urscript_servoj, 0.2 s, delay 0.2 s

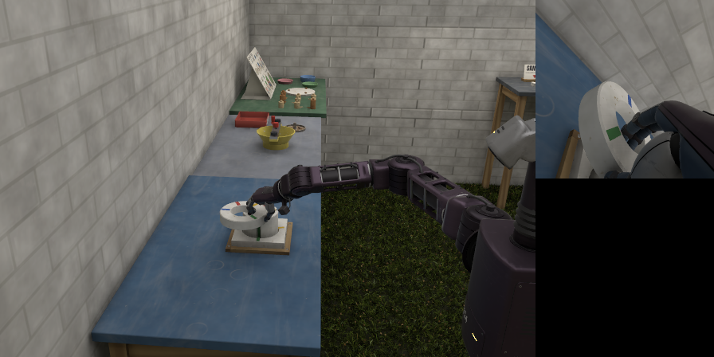R joints 93 75 -100 81 48 -49 41, 556 -533 140, 12 -33 -94, 92 -32 23, 27, tips 13 23 104, 20 63 105, 6 63 105, -9 36 47, -18 35 42. Torso joints 626. Base. Camera 412 774 807, 9 -92 -39, -100 -10 0
servoj([1.6268, 1.3020, -1.7416, 1.4110, 0.8363, -0.8476, 0.7151])
rq_move(169)
set_thumb([0.013, 0.023, 0.104])
set_index([0.020, 0.063, 0.105])
set_middle([0.006, 0.063, 0.105])
set_ring([-0.009, 0.036, 0.047])
set_little([-0.018, 0.035, 0.042])
set_torso([0.626])
set_base([0.000, 0.000, 0.0000])

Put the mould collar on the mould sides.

servoj([1.6230, 1.1643, -1.7604, 1.1963, 0.7272, -1.1199, 1.0392])
rq_move(215)
set_thumb([0.018, 0.056, 0.088])
set_index([0.018, 0.043, 0.100])
set_middle([0.004, 0.045, 0.098])
set_little([-0.018, 0.035, 0.043])
set_base([0.000, 0.000, 0.0001])
